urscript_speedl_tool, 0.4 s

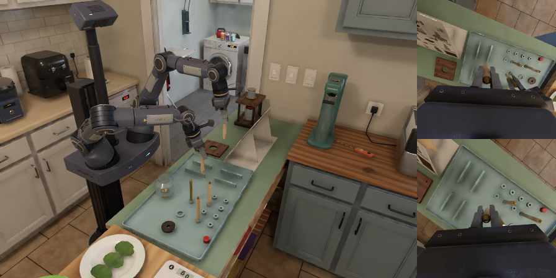R -7 728 1073, 36 93 8, 22 0 -98, 15. L 89 600 1171, 20 98 -5, -25 0 -97, 15. Base. Camera 1817, 1 51 86, 100 -2 0

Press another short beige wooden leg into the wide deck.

speedl(in_tool([0.021, -0.024, -0.008, 0.04, -0.01, -0.09]), a=5) # right
rq_move(255) # right
speedl(in_tool([0.000, 0.000, 0.000, 0.00, 0.00, 0.00]), a=5) # left
rq_move(255) # left
set_base([0.000, 0.000, 0.000])
